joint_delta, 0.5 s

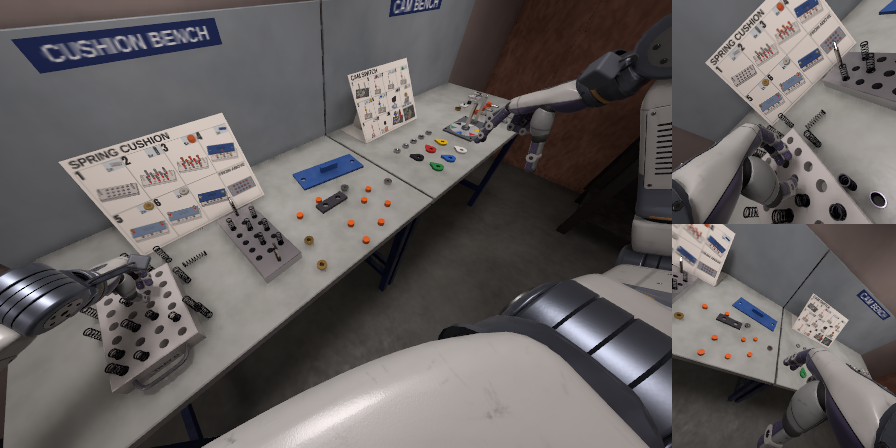R joints -13 69 64 116 83 -106 7, 353 -516 337, 0 0 -100, 100 0 0, 96, tips 15 -12 123, 23 106 124, 6 106 125, -10 41 66, -21 39 60. L joints 41 63 -48 127 39 -81 62, 493 270 109, 0 0 -100, -99 -13 0, 25, tips 15 -27 124, 23 -67 126, 6 -67 125, -10 -40 66, -21 -39 60. Torso joints 719. Base. Camera 121 -32 587, 59 -27 -76, -41 -91 0

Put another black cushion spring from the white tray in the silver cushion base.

R500501499500500501500500t500500500i500500500m500500500r500500500l500500500 L416654524555527619528499t500500500m500500500r500500500l500500500 B500500500
